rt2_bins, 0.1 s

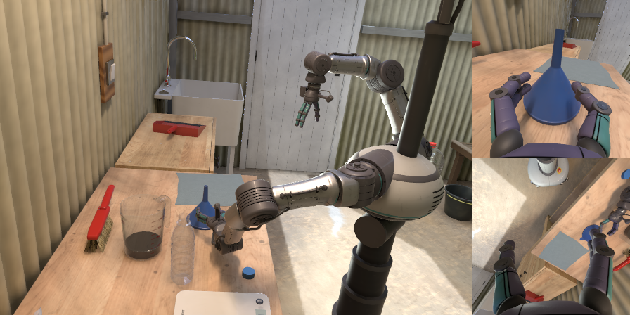R 276 9 348, 0 0 -100, 0 100 0, 83, tips 0 -50 96, 8 49 97, -8 49 97. L 422 266 68, 91 -41 -1, -41 -91 0, 48, tips 0 30 96, 8 -29 97, -8 -29 97. Camera -319 999 676, 61 -69 -38, -73 -68 8

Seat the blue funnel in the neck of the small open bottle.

0 128 128 128 128 128 128 0 128 128 128 128 128 128 128 128 128 128 128 128 128 128 128 107 128 128 128 128 128 128 128 128 128
